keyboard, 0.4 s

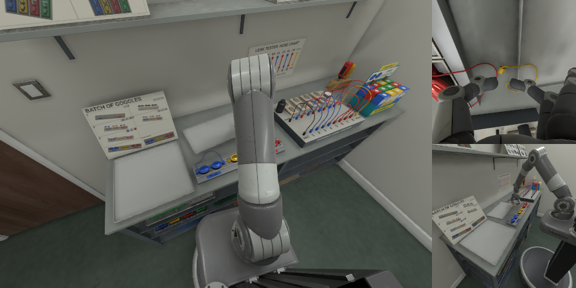R 219 725 673, 16 97 20, -35 -13 93, 21, tips 0 -24 158, 30 125 157, 0 21 160, -30 124 157. Base. Camera 1592, 0 78 62, 100 0 0

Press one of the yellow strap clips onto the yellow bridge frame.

> a1 f7 i5 e11 l8
